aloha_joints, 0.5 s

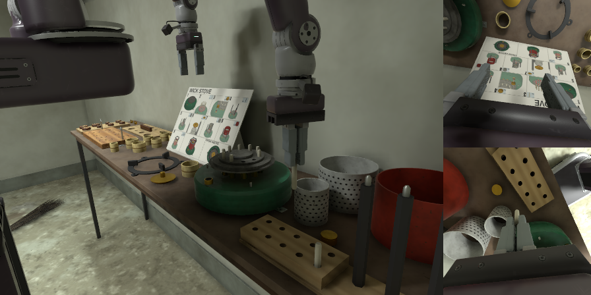R joints 17 18 67 75 -2 20 -81, 382 -292 170, -1 -1 -100, -91 42 0, 8. L joints 7 38 -3 102 1 43 -8, 487 240 337, 0 -1 -100, 0 100 -1, 94. Torso joints 880. Base. Camera -36 -625 352, 57 77 -28, 80 -60 -6
[0.124, 0.669, -0.051, 1.777, 0.011, 0.746, -0.132, 1.00, 0.304, 0.307, 1.163, 1.316, -0.031, 0.357, -1.417, 0.09, 0.880, 0.000, 0.000, 0.000]

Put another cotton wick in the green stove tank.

[0.124, 0.668, -0.051, 1.778, 0.012, 0.746, -0.134, 1.00, -0.047, 0.319, 1.085, 1.292, 0.005, 0.447, -1.099, 0.00, 0.880, 0.000, 0.000, 0.000]
